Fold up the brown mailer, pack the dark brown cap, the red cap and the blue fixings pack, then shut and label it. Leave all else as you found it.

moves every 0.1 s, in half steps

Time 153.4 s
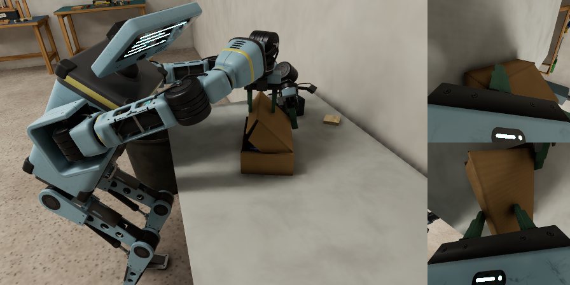C530 R531607487502600500599498484063e478571435 L562628496502567425474428435000e499597583

R484536502495500470500
R486536501495500470500
R488536501495500470500e494500460
R490536501495500470500e492498465
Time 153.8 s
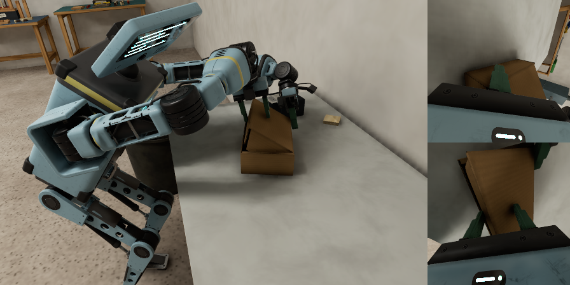C530 R528612487522597496596478484063e477572424 L562628496502567425474428435000e499598583

R492536501495500470500e493500469
R492534501498500476503 L504498504
R488526501501500508500 L521486528
R486520501506500540509 L536472555502502498540
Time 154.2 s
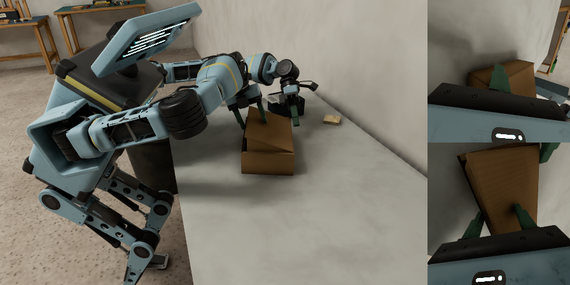C530 R525619488530595495594470484073e477573420 L565626500502567426474429435000e499597582

R484518504507500550500 L527468568511504493540
R482516504507500544503 L507470566523506486540
R482516504506498534500 L484472558538510474531
R486516501505498526500 L467474552549516465500e483440546
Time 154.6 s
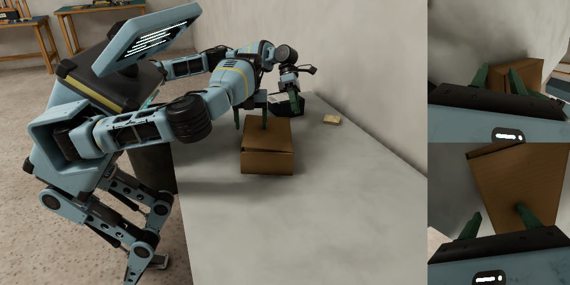C530 R523622488502600500599498483079e479578424 L565620513509580441460448424046e497590588

R492520501504500518500 L461478546553516464500e478432542
R496520500501500514500 L459480547555516464500
R498514500 L460478544555516464500
R498506500500502504500 L461478546553516464500
